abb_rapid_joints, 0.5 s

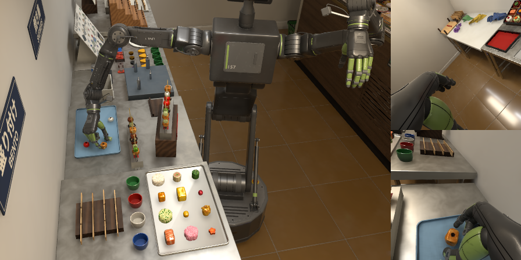R joints -31 100 -43 75 52 38 80, 293 -605 31, 14 40 -91, 95 -33 0, 27, tips 16 17 125, 15 75 126, 6 43 74, -10 40 66, -21 39 59. L joints 132 51 -86 85 92 -98 35, 482 289 553, 0 0 -100, -100 0 0, 96, tips 15 12 123, 21 -106 124, 4 -106 125, -13 -107 122, -28 -104 102. Torso joints 465. Base. Camera 1566 -160 1161, -78 -2 -63, -5 100 3
T_ROB_R: MoveAbsJ [-31.0,100.5,-43.2,75.4,51.7,37.5,80.0], vmax, fine, tool0;
T_ROB_R: g_MoveTo 26.9;
T_ROB_R: Set_thumb [15.5,17.2,124.9];
T_ROB_R: Set_index [15.4,74.7,125.9];
T_ROB_R: Set_middle [5.8,43.4,74.1];
T_ROB_R: Set_ring [-9.7,40.3,65.9];
T_ROB_R: Set_little [-21.0,38.9,59.5];
T_ROB_L: MoveAbsJ [131.7,51.0,-86.3,85.2,92.4,-97.5,34.5], vmax, fine, tool0;
T_ROB_L: g_MoveTo 96.0;
T_ROB_L: Set_thumb [15.1,12.0,123.1];
T_ROB_L: Set_index [21.1,-105.7,124.2];
T_ROB_L: Set_middle [4.0,-106.2,125.3];
T_ROB_L: Set_ring [-12.5,-106.9,121.5];
T_ROB_L: Set_little [-28.1,-104.4,102.2];
Set_torso [464.7];
Set_base [0.0,0.0,0.0];

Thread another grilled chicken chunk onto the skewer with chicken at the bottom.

T_ROB_R: MoveAbsJ [-31.7,98.6,-40.9,74.3,49.4,36.1,81.2], vmax, fine, tool0;
T_ROB_R: g_MoveTo 14.4;
T_ROB_R: Set_thumb [15.1,25.3,124.2];
T_ROB_R: Set_index [15.0,64.4,125.3];
T_ROB_R: Set_middle [5.8,43.6,73.6];
T_ROB_R: Set_ring [-9.8,40.4,65.4];
T_ROB_R: Set_little [-20.8,38.8,59.5];
T_ROB_L: MoveAbsJ [131.6,51.0,-86.3,85.2,92.4,-97.5,34.4], vmax, fine, tool0;
Set_base [0.1,-0.1,0.0];
